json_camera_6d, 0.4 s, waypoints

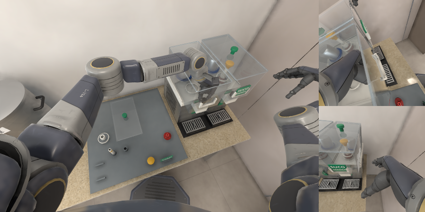R 545 -92 608, -50 46 74, 2 -84 54, 96, tips 15 -12 123, 21 106 124, 4 106 125, -13 107 122, -28 104 102. L 215 -32 659, -8 73 67, -90 24 -36, 12, tips 15 -28 124, 15 -64 126, 7 -46 62, -10 -43 55, -22 -42 51. Base. Head 6 57. Camera 819, 0 -54 -84
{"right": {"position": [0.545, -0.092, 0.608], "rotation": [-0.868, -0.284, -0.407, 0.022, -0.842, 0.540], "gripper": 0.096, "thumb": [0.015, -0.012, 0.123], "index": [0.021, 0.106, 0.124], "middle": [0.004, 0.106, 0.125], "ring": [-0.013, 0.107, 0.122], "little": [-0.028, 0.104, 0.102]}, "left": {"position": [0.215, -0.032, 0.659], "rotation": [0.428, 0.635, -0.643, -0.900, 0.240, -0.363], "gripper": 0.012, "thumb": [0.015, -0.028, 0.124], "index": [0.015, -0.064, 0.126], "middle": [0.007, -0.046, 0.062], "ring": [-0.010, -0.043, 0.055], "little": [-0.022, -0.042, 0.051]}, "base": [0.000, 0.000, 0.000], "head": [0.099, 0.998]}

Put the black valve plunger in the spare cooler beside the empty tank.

{"right": {"position": [0.545, -0.091, 0.608], "rotation": [-0.869, -0.283, -0.407, 0.022, -0.842, 0.540], "gripper": 0.096, "thumb": [0.015, -0.012, 0.123], "index": [0.021, 0.106, 0.124], "middle": [0.004, 0.106, 0.125], "ring": [-0.013, 0.107, 0.122], "little": [-0.028, 0.104, 0.102]}, "left": {"position": [0.214, -0.026, 0.668], "rotation": [0.429, 0.635, -0.643, -0.900, 0.239, -0.365], "gripper": 0.000, "thumb": [0.016, -0.042, 0.121], "index": [0.017, -0.049, 0.121], "middle": [0.007, -0.046, 0.062], "ring": [-0.010, -0.043, 0.056], "little": [-0.022, -0.042, 0.051]}, "base": [0.000, 0.000, 0.000], "head": [0.099, 0.998]}
